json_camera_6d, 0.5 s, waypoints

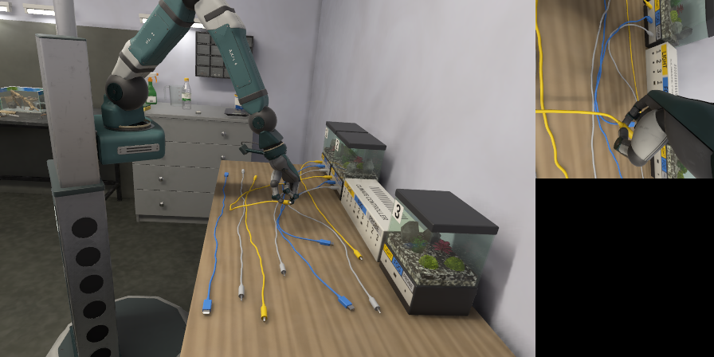R 44 74 957, -10 97 -20, 77 20 60, 0, tips 17 37 105, 19 57 108, 7 45 62. Base. Camera 491, 8 -93 -35
{"arm": {"position": [0.044, 0.074, 0.957], "rotation": [-0.626, 0.098, 0.774, 0.774, 0.204, 0.600], "gripper": 0.000, "thumb": [0.017, 0.037, 0.105], "index": [0.019, 0.057, 0.108], "middle": [0.007, 0.045, 0.062]}, "base": [0.000, 0.000, 0.000]}

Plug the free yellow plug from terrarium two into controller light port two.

{"arm": {"position": [0.134, 0.052, 1.049], "rotation": [-0.933, 0.127, 0.336, 0.358, 0.242, 0.902], "gripper": 0.000, "thumb": [0.021, 0.060, 0.090], "index": [0.023, 0.035, 0.091], "middle": [0.007, 0.046, 0.062]}, "base": [0.000, 0.000, 0.000]}
